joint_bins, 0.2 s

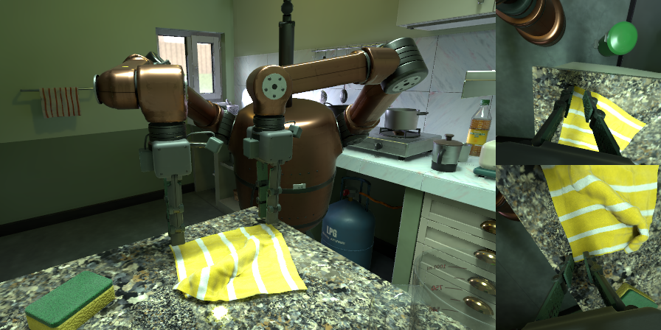R joints 131 49 -124 57 -45 84 -100, 741 -192 953, -1 -1 -100, 87 49 -1, 25. L joints 133 39 -95 89 124 -81 14, 635 -22 953, 0 0 -100, 84 55 0, 24. Torso joints 204. Camera 1239 20 1236, -95 -13 -28, -14 99 -1

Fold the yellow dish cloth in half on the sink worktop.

125 128 129 130 126 124 129 46 125 128 127 131 124 132 130 45 128
